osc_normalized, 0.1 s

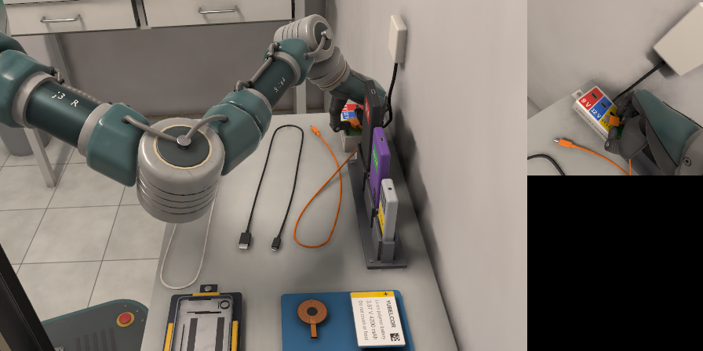R 649 -165 31, 0 2 -100, 100 -9 0, 14, tips 17 27 106, 17 67 107, 6 44 74, -10 40 66, -22 39 60. Base. Camera 253 -896 597, 22 75 -63, 94 -33 -6

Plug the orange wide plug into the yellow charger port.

[0.000, 0.000, 0.000, 0.000, 0.000, 0.000, 0.75, 0.007, 0.023, 0.003, 0.002, -0.011, -0.001, 0.000, 0.000, 0.000, 0.000, 0.000, 0.000, 0.000, 0.000, 0.000, 0.000, 0.000, 0.000]
